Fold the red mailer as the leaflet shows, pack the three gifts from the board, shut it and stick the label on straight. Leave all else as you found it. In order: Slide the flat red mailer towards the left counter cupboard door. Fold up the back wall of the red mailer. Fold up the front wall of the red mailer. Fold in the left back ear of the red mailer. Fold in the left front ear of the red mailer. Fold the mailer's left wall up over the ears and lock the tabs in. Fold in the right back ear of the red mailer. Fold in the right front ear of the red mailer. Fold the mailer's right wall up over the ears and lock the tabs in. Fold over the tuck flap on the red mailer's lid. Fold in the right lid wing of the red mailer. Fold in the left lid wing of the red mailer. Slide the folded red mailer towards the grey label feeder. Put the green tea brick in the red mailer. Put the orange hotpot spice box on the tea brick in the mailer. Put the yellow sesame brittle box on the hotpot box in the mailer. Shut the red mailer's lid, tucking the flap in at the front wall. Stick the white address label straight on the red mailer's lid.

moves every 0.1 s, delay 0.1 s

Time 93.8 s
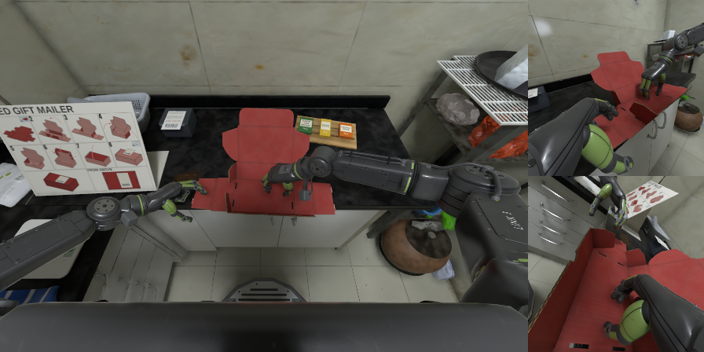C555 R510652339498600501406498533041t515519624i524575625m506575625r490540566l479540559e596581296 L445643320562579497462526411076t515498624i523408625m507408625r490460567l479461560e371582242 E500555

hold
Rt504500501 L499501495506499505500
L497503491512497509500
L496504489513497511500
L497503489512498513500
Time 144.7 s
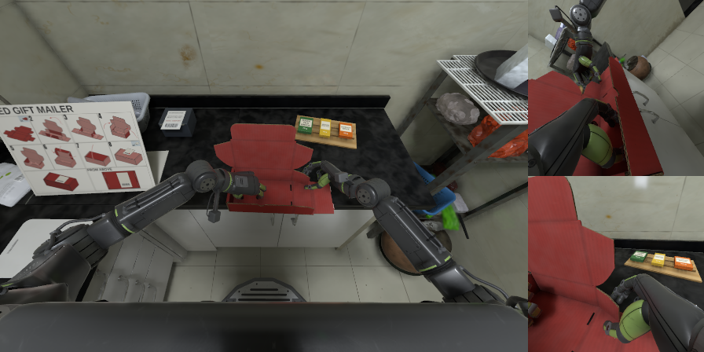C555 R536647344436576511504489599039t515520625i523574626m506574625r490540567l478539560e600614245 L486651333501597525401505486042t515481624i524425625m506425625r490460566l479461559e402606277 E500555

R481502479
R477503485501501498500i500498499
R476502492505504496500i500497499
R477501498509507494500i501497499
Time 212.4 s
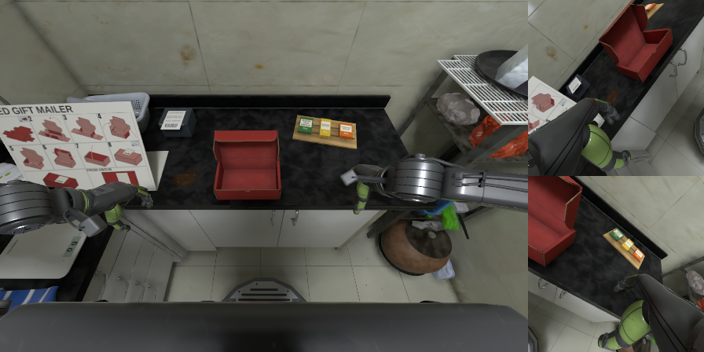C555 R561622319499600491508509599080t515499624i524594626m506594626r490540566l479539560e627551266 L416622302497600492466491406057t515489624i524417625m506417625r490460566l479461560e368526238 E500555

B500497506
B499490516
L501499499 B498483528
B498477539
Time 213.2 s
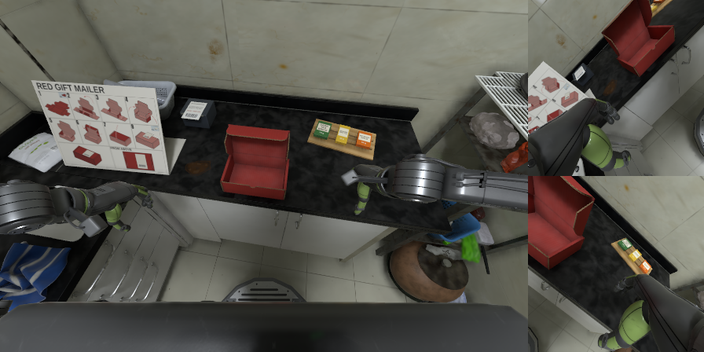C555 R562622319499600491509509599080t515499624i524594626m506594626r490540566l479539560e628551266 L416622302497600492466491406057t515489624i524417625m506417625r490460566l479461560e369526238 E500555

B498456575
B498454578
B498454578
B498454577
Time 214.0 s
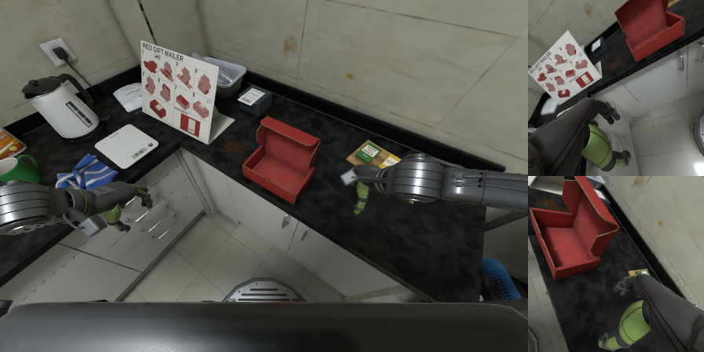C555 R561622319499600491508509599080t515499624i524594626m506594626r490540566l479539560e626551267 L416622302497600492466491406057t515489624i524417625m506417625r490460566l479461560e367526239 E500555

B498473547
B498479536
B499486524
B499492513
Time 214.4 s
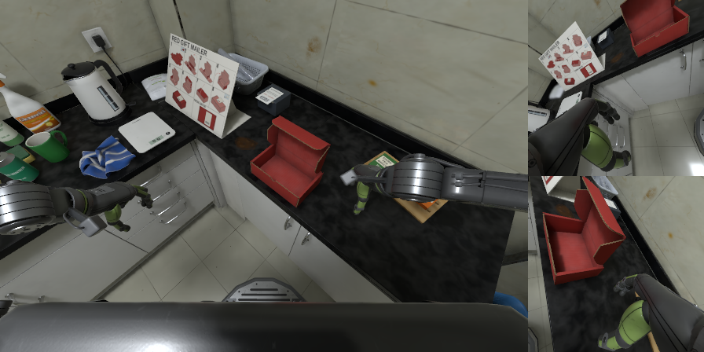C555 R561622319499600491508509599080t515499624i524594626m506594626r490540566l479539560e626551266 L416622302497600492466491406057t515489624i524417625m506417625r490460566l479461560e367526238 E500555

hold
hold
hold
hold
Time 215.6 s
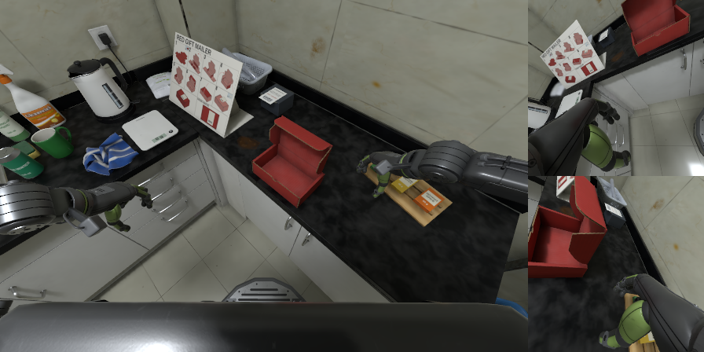C555 R582625335500600494484506599077t515501625i524593626m506593626r490540566l479539559e630551256 L416622302497600492466491406057t515489624i524417625m506417625r490460566l479461560e368526238 E500555

R541504532503486500500
R542504532503486500500
R543504532503486500500
R543504533503485500500
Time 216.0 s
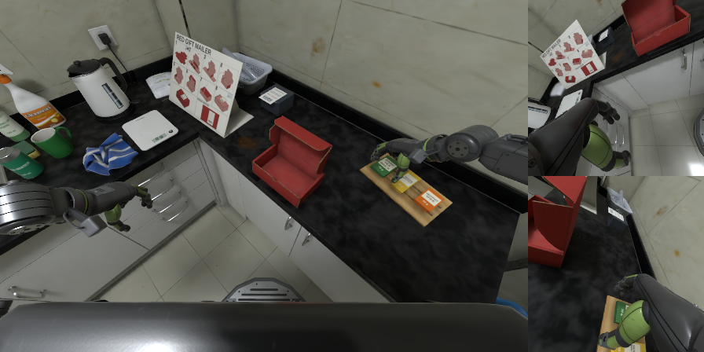C555 R600627349500600496464503593078t515501625i524593625m506594626r490540566l478539560e629551260 L416622302497600492466491406057t515489624i524417625m506417625r490460566l479461560e368526238 E500555

R543504533503485500500e489508528
R539503530503487500500e486510530
R524501518503492500500
hold
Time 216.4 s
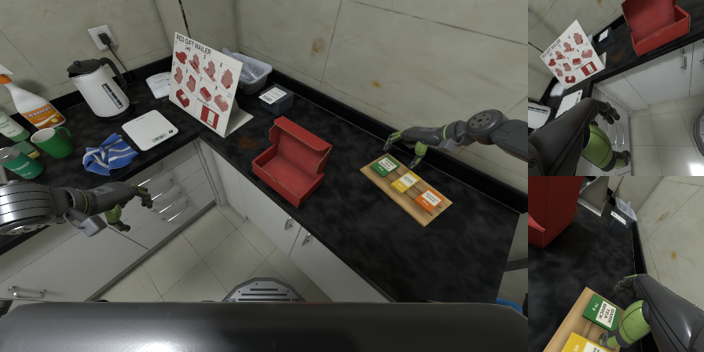C555 R615630361499600499448500585078t515501625i524593625m506594626r490540566l478539560e624556271 L416622302497600492466491406057t515489624i524417625m506417625r490460566l479461560e368526238 E500555

R501499499501499499500
hold
R500498499
hold
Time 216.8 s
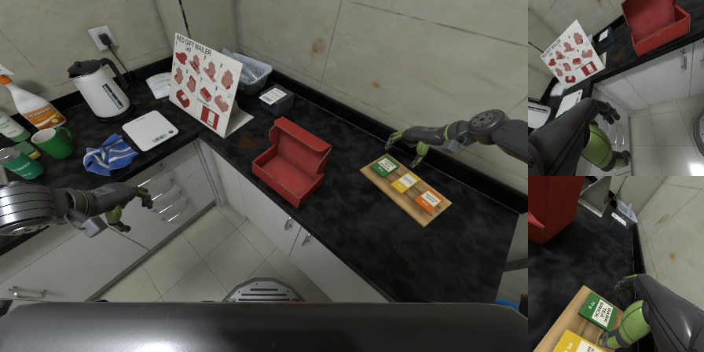C555 R615630361500600500447500585078t515501625i524593625m506594626r490540566l478539560e624556272 L416622302497600492466491406057t515489624i524417625m506417625r490460566l479461560e368526238 E500555

hold
R499499499
R498498499
hold
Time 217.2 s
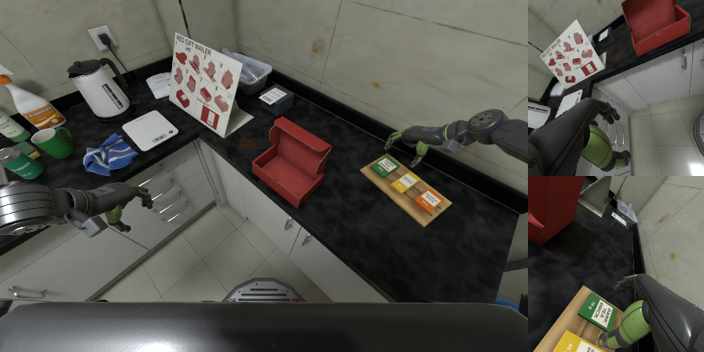C555 R615630361500600500447500585078t515501625i524593625m506594626r490540566l478539560e624556272 L416622302497600492466491406057t515489624i524417625m506417625r490460566l479461560e368526238 E500555

hold
hold
R499508502
R498517505499500500500
R497521506499500499500
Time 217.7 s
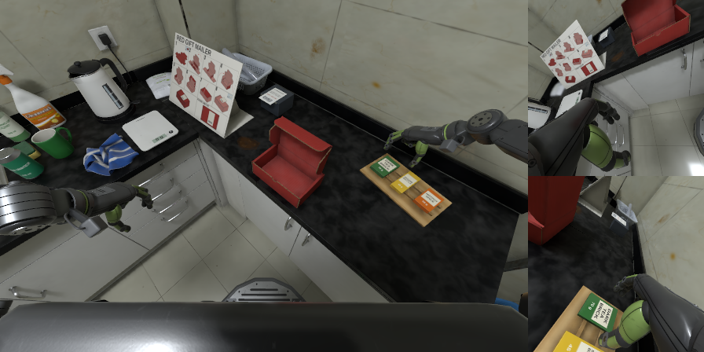C555 R615632362500600500447500585078t515501625i524593625m506594626r490540566l478539560e622558274 L416622302497600492466491406057t515489624i524417625m506417625r490460566l479461560e368527238 E500555

R497520506
R498520504500500499500
R499521502
R499521501
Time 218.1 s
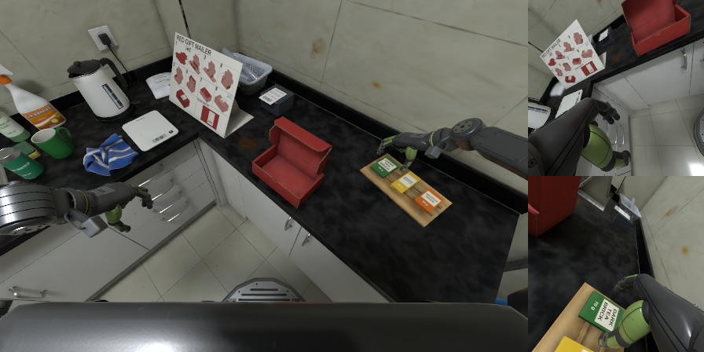C555 R613642365501600499447502585078t515501625i524593625m506594626r490540566l478539560e619563278 L416622302497600492466491406057t515489624i524417625m506417625r490460566l479461560e368526238 E500555

R500520499
R500512499500501500500
hold
hold
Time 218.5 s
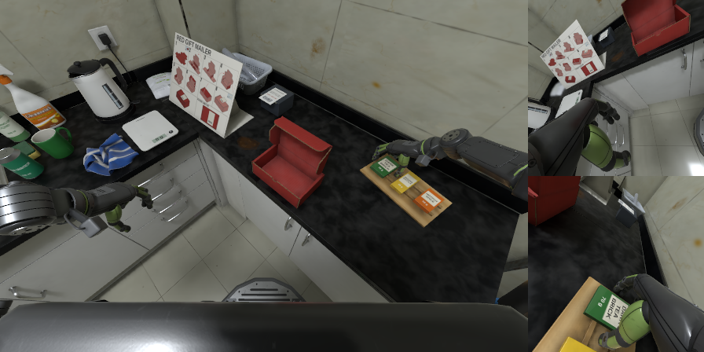C555 R613649365500600498448502585078t515501625i524593625m506594626r490540566l478539560e617567280 L416622302497600492466491406057t515489624i524417625m506417625r490460566l479461560e368526238 E500555

Rt500504500i500493501m500494500
Rt500510500i500487501m500488500
Rt500510500i500488500m500488500
Rt500509500i500491500m500494500
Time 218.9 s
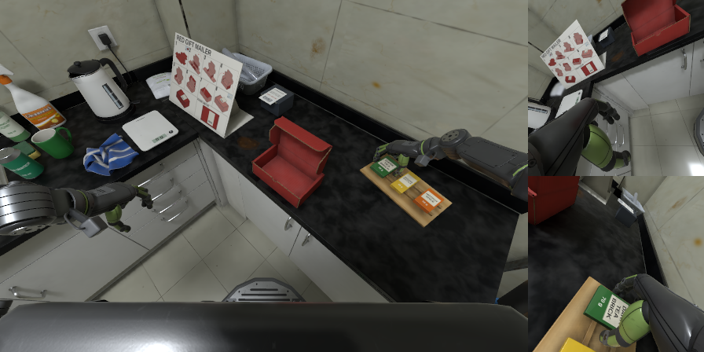C555 R613649365501600498448502585059t515509625i524582626m506583626r490540566l478539560e617567280 L416622302497600492466491406057t515489624i524417625m506417625r490460566l479461560e368526238 E500555

Rt500502500i500503500m500495500
Rt500505499i499498499m500497499r500500499l500500499
Rt501513499i499493499m500494498r500500497l501500497
Rt501519498i499490499m500491498
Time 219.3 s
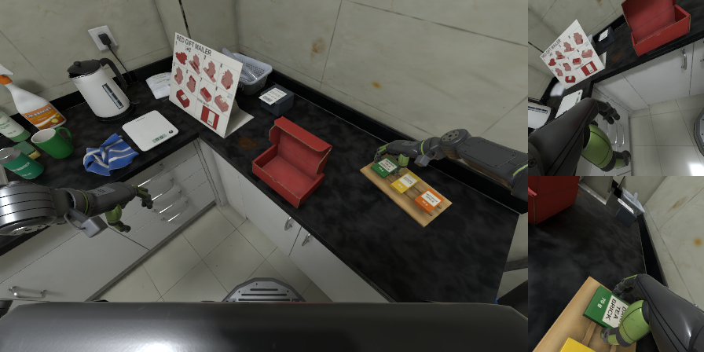C555 R613649365501600498448502585056t515510624i523581625m506581625r490540565l479539559e617567280 L416622302497600492466491406057t515489624i524417625m506417625r490460566l479461560e368526238 E500555

Rr500500497l501501497
Rt501521497i499489499m500488498r500500497l501501497
Rr500500497
Rr500500497l500500498
Rr500501497l500500498
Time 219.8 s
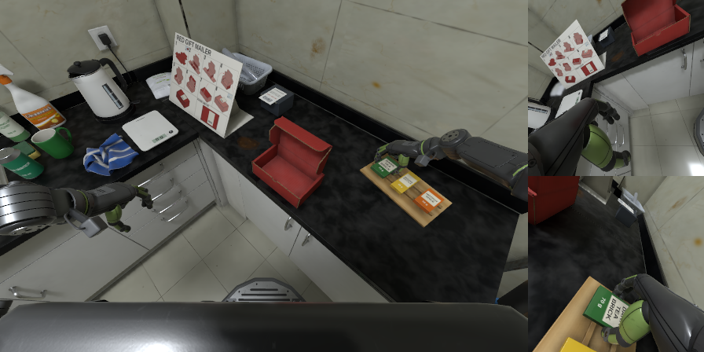C555 R613649365501600498448502585055t515511624i523580625m506580625r490540561l479540555e617567280 L416622302497600492466491406057t515489624i524417625m506417625r490460566l479461560e368526238 E500555

hold
Ri500489499r500501498l500501498
hold
R500497499
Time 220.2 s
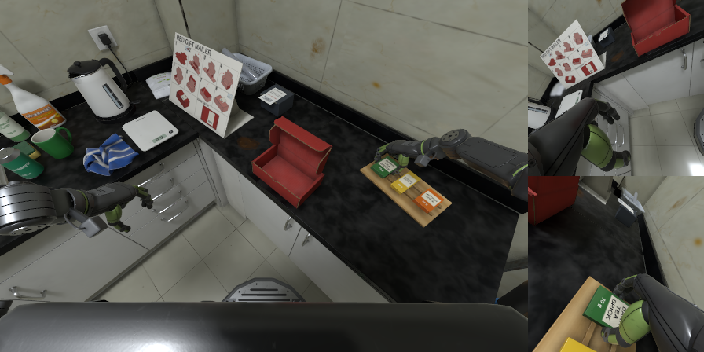C555 R613649365501600498448502585054t515510624i524580625m506580625r490541557l479541552e617567280 L416622302497600492466491406057t515489624i524417625m506417625r490460566l479461560e368526238 E500555

Rr500501499l500501499
hold
hold
R499487499r499501499
R498474498e508483495
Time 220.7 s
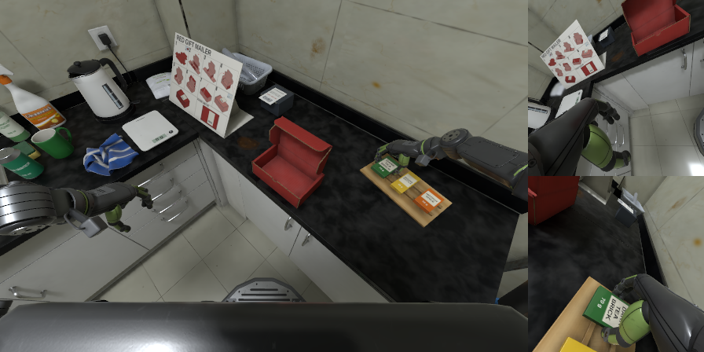C555 R613648365501600498448502585054t515510624i524580625m507580625r490542556l478542551e618566279 L416622302497600492466491406057t515489624i524417625m506417625r490460566l479461560e368526238 E500555

R494463493e513475489
R488461487e515475482
R480468484500501500500e513479479
R474479482500503500500e511482480
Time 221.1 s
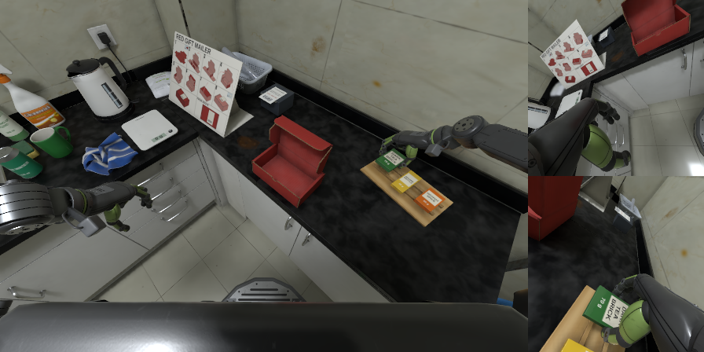C555 R610632361501600499448502585054t515510624i524580625m507580625r490542556l478542551e624554272 L416621302497600492466491406057t515489624i524417625m506417625r490460566l479461560e368525238 E500555

R467490479500506500500e509485482
R460498475500507500500e508489484
R456499473501507500500
R455499472501507500500
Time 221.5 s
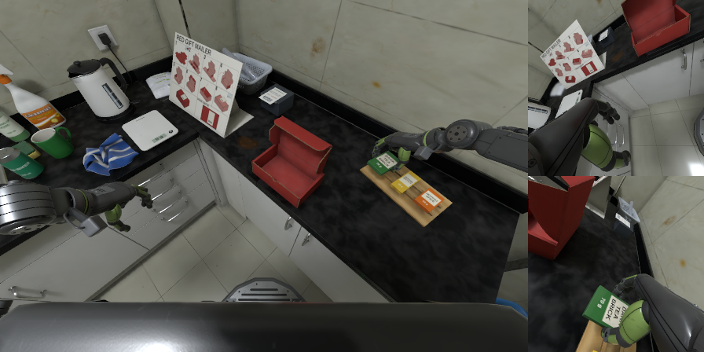C555 R595630352502600500455501589054t515510624i524580625m507580625r490542556l478542551e627550265 L416622302497600492466491406057t515489624i524417625m506417625r490460566l479461560e368527238 E500555

R456499473501508500500e504504492
R456499473501508500500
R457500473501508500500
R457499474501508500500
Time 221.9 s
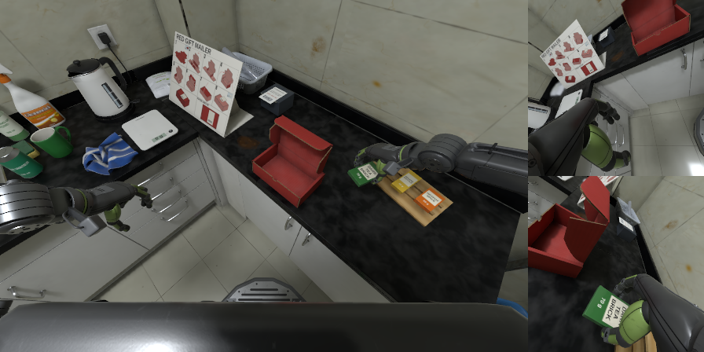C555 R576629341503600502466499594054t515510624i524580625m507580625r490542556l478542551e628551263 L416621302497600492466491406057t515489624i524417625m506417625r490460566l479461560e368525238 E500555

R457500475501508500500
R457499474501508500500
R458499474501508499500
R458500475501508499500
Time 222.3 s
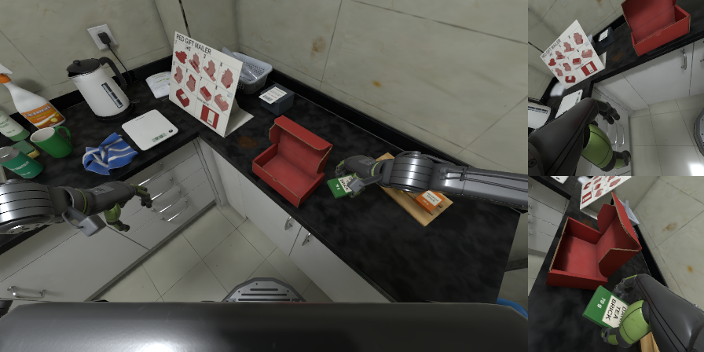C555 R558629330503600503477497597054t515510624i524580625m507580625r490542556l478542551e625556271 L416621302497600492466491406057t515489624i524417625m506417625r490460566l479461560e368525238 E500555

R456500478501508500500e474512541
R455500483501508499500
R455499495502508499500
R456500506501509499500
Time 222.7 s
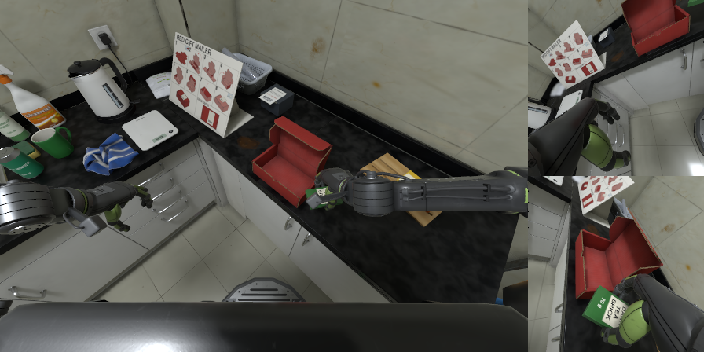C555 R538630322505600505489495599054t515510624i524580625m507580625r490542556l478542551e611563290 L416622302497600492466491406057t515489624i524417625m506417625r490460566l479461560e368526238 E500555

R458499518501509499500e450511541
R460498526502508499500e451505535
R462497530502507499500
R466497528501507500500
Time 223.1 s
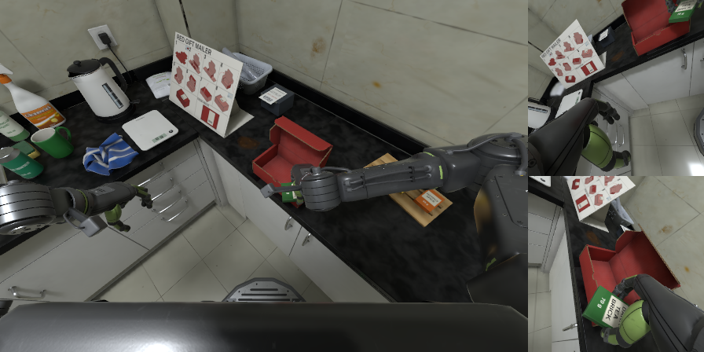C555 R520630331507600507502493600054t515510624i524580625m507580625r490542556l478542551e590567305 L416622302497600492466491406057t515489624i524417625m506417625r490460566l479461560e368526238 E500555

R479498517501504500500
hold
hold
hold
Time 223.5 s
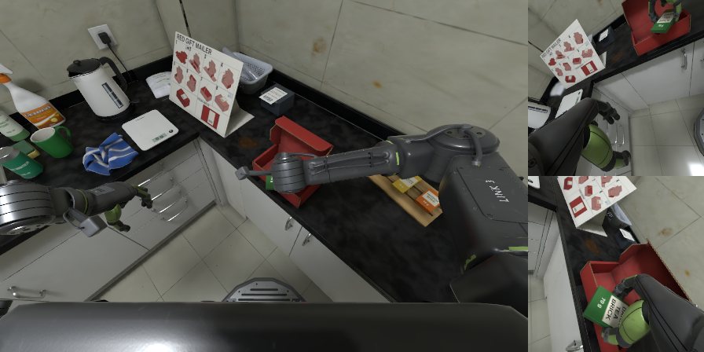C555 R512629337507599507507492599054t515510624i524580625m507580625r490542556l478542551e584568307 L416622302497600492466491406057t515489624i524417625m506417625r490460566l479461560e369526238 E500555

R501499499
hold
hold
R501500499
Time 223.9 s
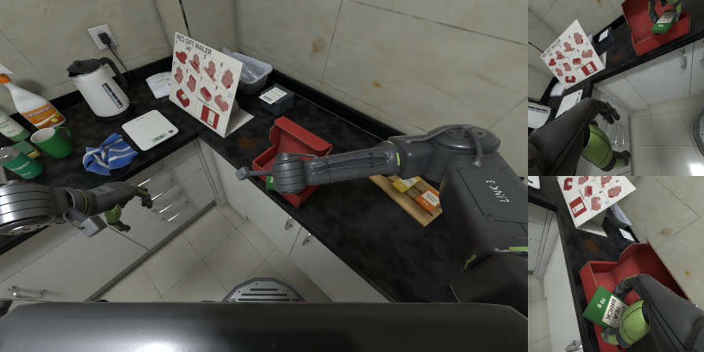C555 R512629337507599508507492599054t515510624i524580625m507580625r490542556l478542551e583568308 L416622302497600492466491406057t515489624i524417625m506417625r490460566l479461560e369526238 E500555

hold
R502499499500501500500
hold
hold
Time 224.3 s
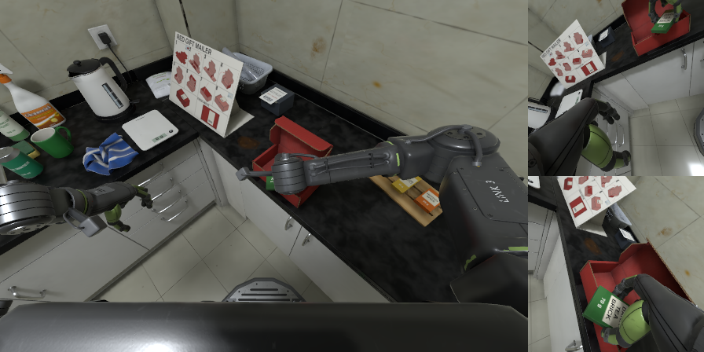C555 R512630337507599507507492599054t515510624i524580625m507580625r490542556l478542551e583568308 L416622302497600492466491406057t515489624i524417625m506417625r490460566l479461560e369526238 E500555

R501499512504504498500
R502498524508508495500
R504499528509509493500e480500507
R505500527509508494500e482499506
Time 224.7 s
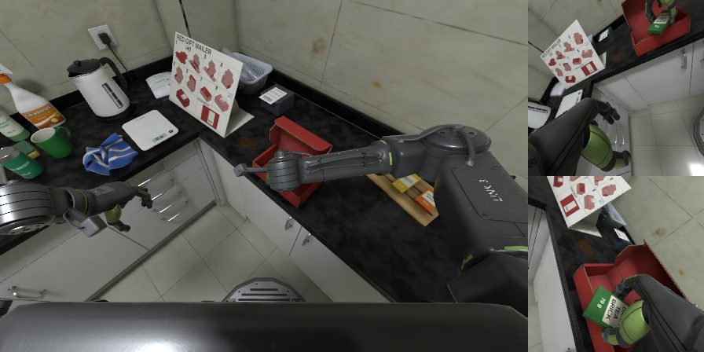C555 R513630344513598514514484598054t515510624i524580625m507580625r490542556l478542551e578568309 L416622302497600492466491406057t515489624i524417625m506417625r490460566l479461560e368526238 E500555

R510503522508507495500e490501503
R514508517505504497500e498503500
R512515511500498501500
R508520506494493504500
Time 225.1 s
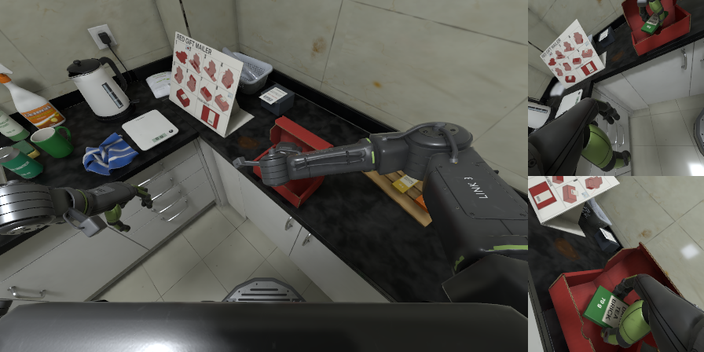C555 R517632354520596521520475595054t515510624i524580625m507580625r490542556l478542551e577569309 L416622302497600492466491406057t515489624i524417625m506417625r490460566l479461560e369526238 E500555

R505521503491490506500
R503521501490490507500
R502524500489492509500
R502525500489495511500e511507493
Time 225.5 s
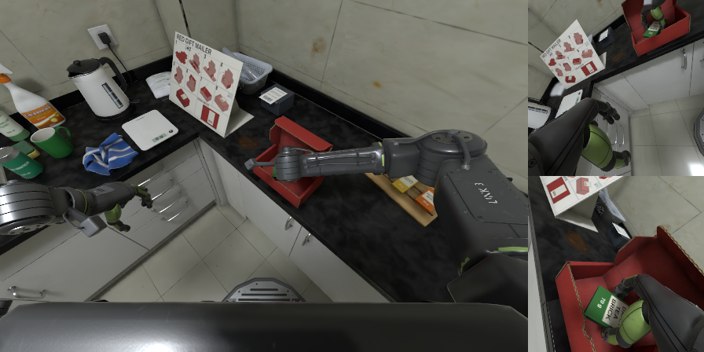C555 R518643355510599509508490599054t515510624i524580625m507580625r490542556l478542551e584572306 L416622302497600492466491406057t515489624i524417625m506417625r490460566l479461560e369526238 E500555

R502519501493498508500e505505496
R502511500
R500507499500500501500
R500506499500500501500
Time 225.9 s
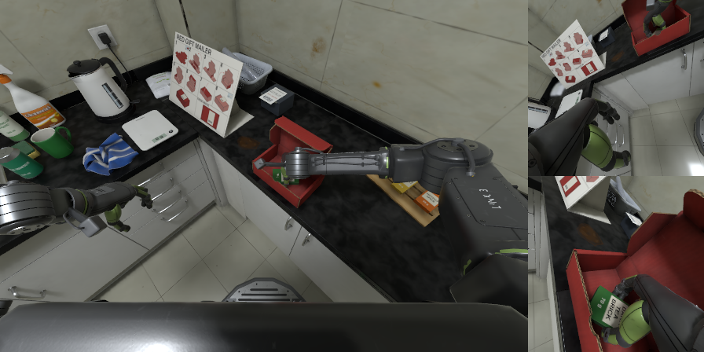C555 R518651355501600501506499600054t515510624i524580625m507580625r490542556l478542551e585574305 L416622302497600492466491406057t515489624i524417625m506417625r490460566l479461560e368526238 E500555

hold
R501503498
hold
hold
R501501498t501511499i499495499m500495499
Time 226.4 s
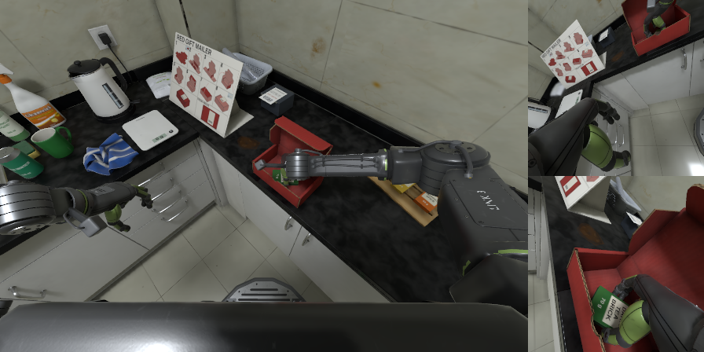C555 R518651356500600501506499600055t515510624i524579625m506580625r490542556l478542551e585575305 L416622302497600492466491406057t515489624i524417625m506417625r490460566l479461560e368526238 E500555

R502500498t501500500i500500501m500499500
Rt500498500i500502500m500502500
Rt500496500i500504500m500504500
Rt499496500i500509500m500508500r500499502l500499501
R501497499i500509500m500508500r501497503l501497503
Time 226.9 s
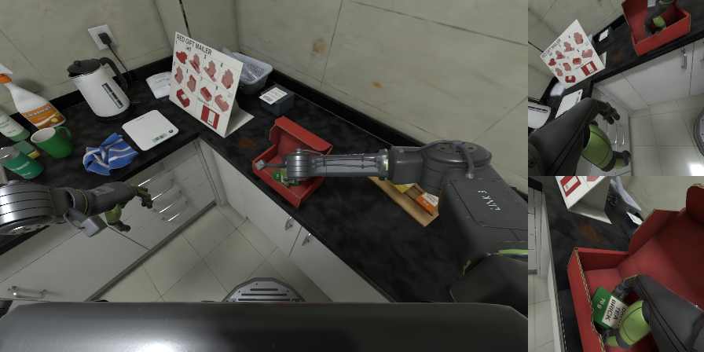C555 R519651355500600501506499600063t515505624i524583626m506583625r490542556l478541551e585574305 L416622302497600492466491406057t515489624i524417625m506417625r490460566l479461560e368526238 E500555

R501486498503501497500t500501500i500508499m500507500r500499506l501498505
R500474498506502493500i500502499m500502500r500499504l500499503
R499471498509504491500i500499500m500499500r500500503l500500502e490488508
R499474498511507491500i500498500r500500502l500501503e485491509
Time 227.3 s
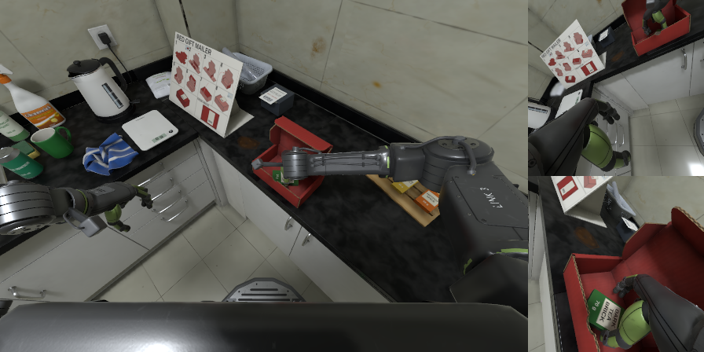C555 R518643355508599509509491599068t515506624i524589625m507589625r490540562l478539556e583571306 L416622302497600492466491406057t515489624i524417625m506417625r490460566l479461560e368526238 E500555

R498475497511509492500r500500502e482496508
R497475495510510493500i500499500r500500502l501500502e481496508
R494478492506507496500r500500502
R491483488r500500502l500500501
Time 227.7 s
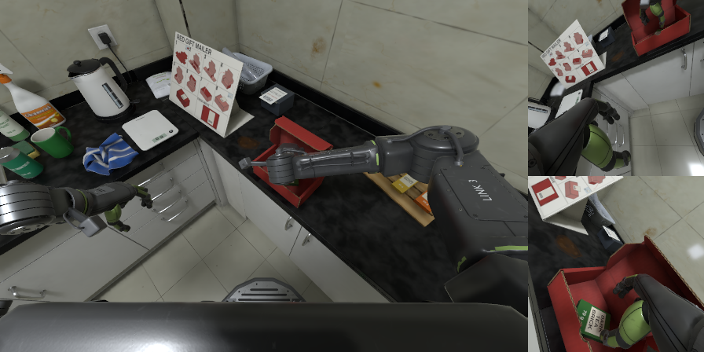C555 R517632354519596520519476595067t515506624i524588625m506588625r490540564l479539558e577569310 L416622302497600492466491406057t515489624i524417625m506417625r490460566l479461560e369526238 E500555

R490488481496497502500l500500501
R490493473492493505500
R492496470490490507500
R495498471490490507500e516497495
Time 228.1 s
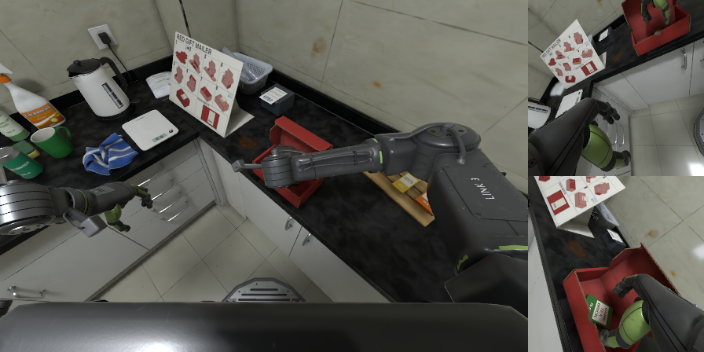C555 R512629343512598513512486598067t515506624i524588625m506588625r490540566l479539559e580568309 L416622302497600492466491406057t515489624i524417625m506417625r490460566l479461560e369526238 E500555

R498499481494494505500e510496497
R499499493498498502500
hold
hold
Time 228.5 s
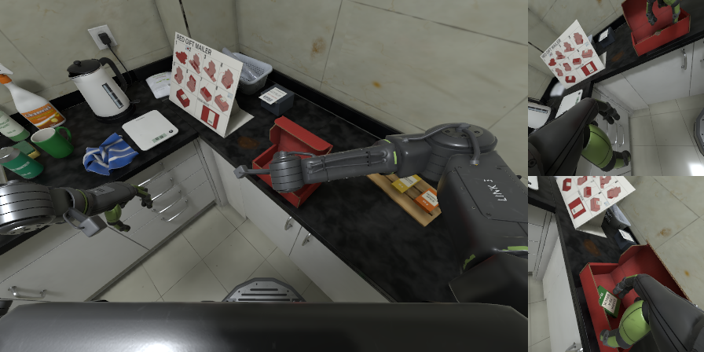C555 R511629339507599508507492599067t515506624i524588625m506588625r490540566l479539559e582567308 L416622302497600492466491406057t515489624i524417625m506417625r490460566l479461560e368526238 E500555

R515500488493496500500t500496500i500504500m500503500
R530500477487492501500
R536499473485490502500
R536499472485490502500
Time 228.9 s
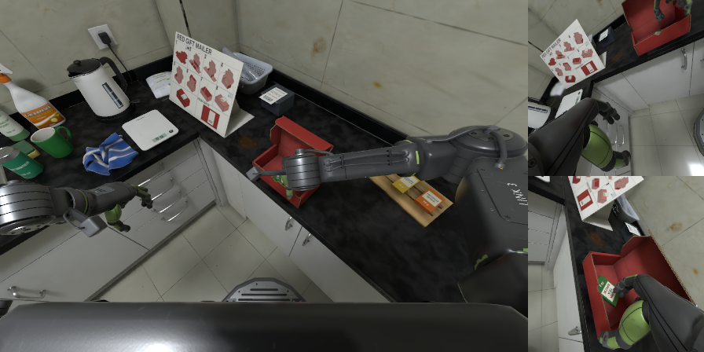C555 R521630331506600493498507600073t515503624i524591625m507591625r490540566l479539559e595565302 L416622302497600492466491406057t515489624i524417625m506417625r490460566l479461560e369526238 E500555

R537500473486489501500e540487473
R538501475487488501500e538485470
R542500483489490501500
R547499492491492501500
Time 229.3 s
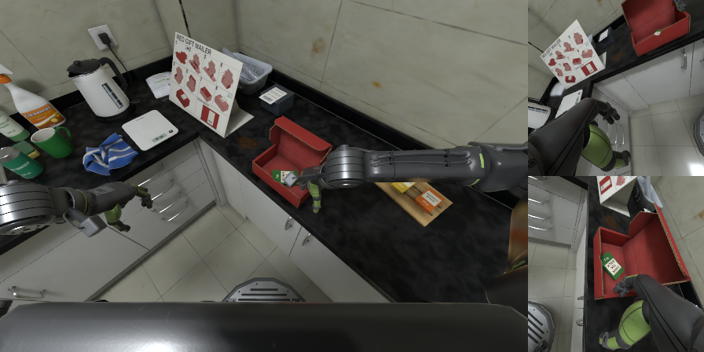C555 R538630320507597475482526595074t515502624i524592625m507591625r490540566l479539559e612559289 L416622302497600492466491406057t515489624i524417625m506417625r490460566l479461560e368526238 E500555

R551499499493493501500
R553499503495494501500
R553499504496494501500
R553498504497493501500
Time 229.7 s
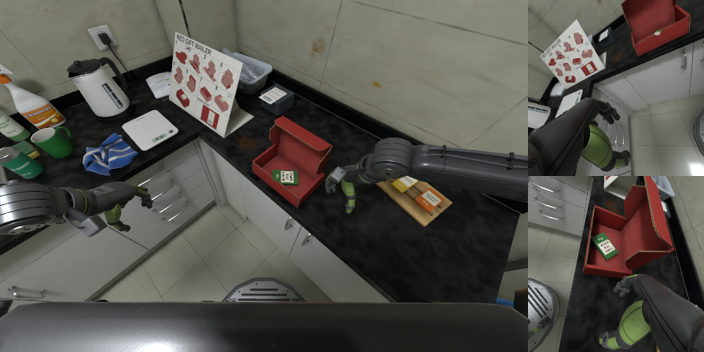C555 R560630321509594468472534590074t515502624i524592625m507591625r490540566l479539559e624556272 L416622302497600492466491406057t515489624i524417625m506417625r490460566l479461560e368526238 E500555

R553498503498492502500
R553498503499492502500
R553499503501492502500
R553499504502492502500
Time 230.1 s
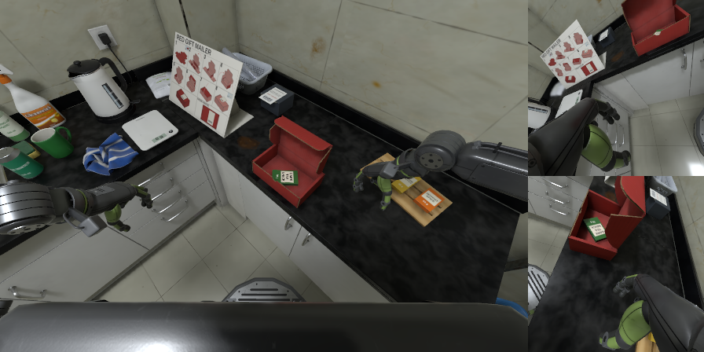C555 R583630322509594467461534586074t515502624i524592625m507591625r490540566l479539559e630554257 L416622302497600492466491406057t515489624i524417625m506417625r490460566l479461560e368526238 E500555

R553498503503493503500
R553498503504493503500
R553498502506494503500
R553498502508495503500
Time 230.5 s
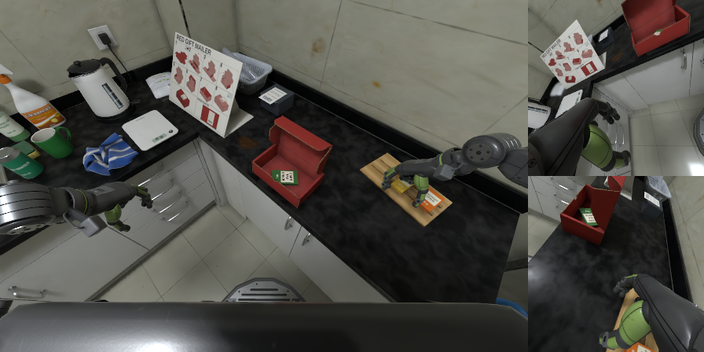C555 R606629324507596473451527583074t515502624i524592625m507591625r490540566l479539559e632553248 L416622302497600492466491406057t515489624i524417625m506417625r490460566l479461560e368526238 E500555

R554499502511496503500
R554498502513497504500
R553498501515499504500
R549498501515501504500
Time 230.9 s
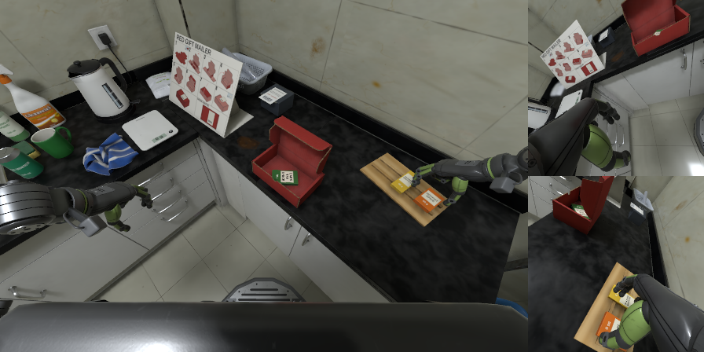C555 R629629326502600491447508584074t515502624i524592625m507591625r490540566l479539559e632553241 L416622302497600492466491406057t515489624i524417625m506417625r490460566l479461560e368526238 E500555

R531499500510501502500
R510499500
hold
hold
